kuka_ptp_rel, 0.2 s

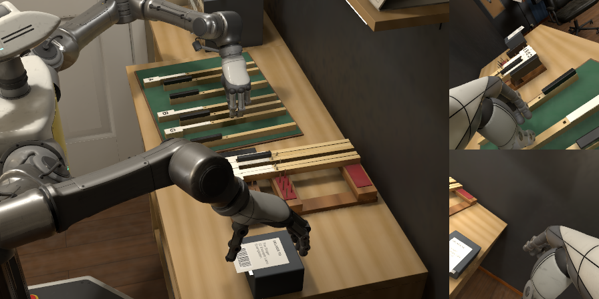R joints 47 128 -35 122 111 -54 25, 471 -512 287, 0 0 -100, 100 0 0, 104, tips 9 -10 133, 25 112 135, 7 113 135, -11 113 131. L joints 65 69 -55 112 110 -62 -33, 589 201 69, 1 -1 -100, -9 100 -1, 18, tips 16 -34 134, 25 -67 135, 7 -67 135, -11 -43 71. Torso joints 591. Base. Camera 228 -1284 1152, 17 76 -63, 97 -23 -1

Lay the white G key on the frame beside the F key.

R: PTP_REL {A1 -0.02, A2 -0.03, A3 0.05, A4 0.00, A5 -0.03, A6 -0.03, A7 0.04}
L: PTP_REL {A1 -1.00, A2 1.24, A3 0.46, A4 0.33, A5 0.66, A6 0.01, A7 -1.23}
